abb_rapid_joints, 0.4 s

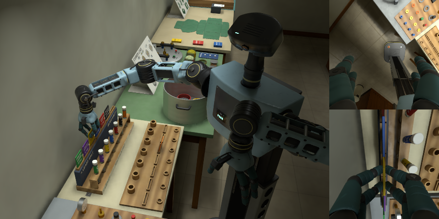R joints 43 71 -50 65 -100 80 37, 447 -564 203, -2 2 -100, -67 74 2, 0, tips 19 -6 129, 19 6 130, -19 6 130, -19 -7 130. L joints 146 59 -114 121 -54 98 -32, 351 215 526, 0 0 -100, 0 -100 0, 112, tips 19 66 131, 19 -66 131, -19 -66 131, -19 66 131. Torso joints 870. Base. Camera 853 563 1189, -49 -64 -59, -81 59 2
T_ROB_R: MoveAbsJ [42.7,70.6,-50.1,64.8,-99.6,79.8,37.3], vmax, fine, tool0;
T_ROB_R: g_MoveTo 0.0;
T_ROB_R: Set_thumb [19.4,-6.4,129.3];
T_ROB_R: Set_index [18.6,6.2,130.3];
T_ROB_R: Set_middle [-18.6,6.0,130.4];
T_ROB_R: Set_ring [-18.6,-6.7,130.1];
T_ROB_L: MoveAbsJ [146.2,59.1,-114.5,120.7,-54.1,98.2,-31.9], vmax, fine, tool0;
T_ROB_L: g_MoveTo 111.7;
T_ROB_L: Set_thumb [18.6,66.1,131.0];
T_ROB_L: Set_index [18.6,-66.1,131.0];
T_ROB_L: Set_middle [-18.6,-66.1,131.0];
T_ROB_L: Set_ring [-18.6,66.1,131.0];
Set_torso [869.8];
Set_base [0.0,0.0,0.0];

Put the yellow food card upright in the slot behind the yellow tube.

T_ROB_R: MoveAbsJ [42.4,69.6,-50.4,63.3,-99.8,78.9,36.6], vmax, fine, tool0;
T_ROB_R: g_MoveTo 0.5;
T_ROB_R: Set_thumb [19.4,23.6,107.3];
T_ROB_R: Set_index [18.6,-37.1,85.8];
T_ROB_R: Set_middle [-18.6,-38.2,84.8];
T_ROB_R: Set_ring [-18.6,37.3,85.7];
T_ROB_L: MoveAbsJ [146.2,59.1,-114.4,120.7,-54.1,98.2,-31.8], vmax, fine, tool0;
Set_base [-0.1,-0.1,0.0];
